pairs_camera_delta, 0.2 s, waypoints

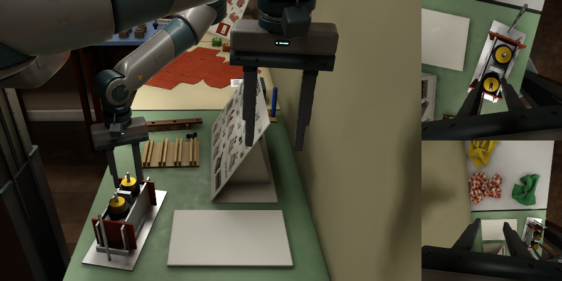R 93 -4 573, 1 84 55, -98 -9 17, 60. L -216 102 1014, 3 86 52, -95 19 -27, 47. Base. Camera 758, -1 -84 -54

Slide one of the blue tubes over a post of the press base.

R: position x=+0 y=+0 z=+0 | L: position x=+1 y=+0 z=+0 | base forward=+0 left=+0 turn_left=+0.0
